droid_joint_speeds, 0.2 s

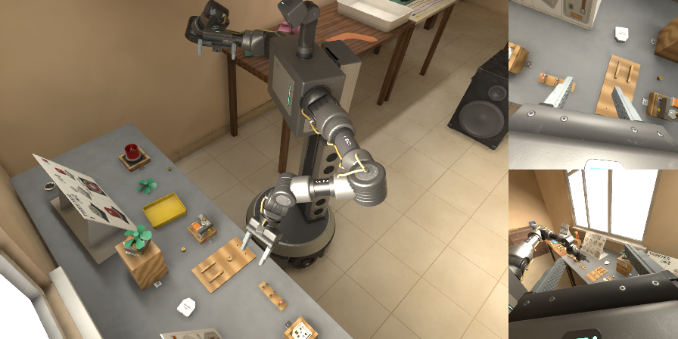R joints 89 36 -36 138 -53 -8 -61, 396 -19 570, 27 96 -7, 96 -25 14, 110. L joints -29 99 12 122 -55 -33 -30, 446 574 156, 50 29 -82, 50 -87 0, 73. Torso joints 747. Base. Camera 639 1132 1216, -22 -64 -73, -95 31 1

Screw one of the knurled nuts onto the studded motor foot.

[-0.02, -0.01, 0.00, -0.01, 0.00, 0.00, -0.03, 0.00, -0.04, 0.03, 0.01, 0.00, 0.03, 0.00, 0.01, 0.34, 0.000, 0.058, 0.003, 0.59]
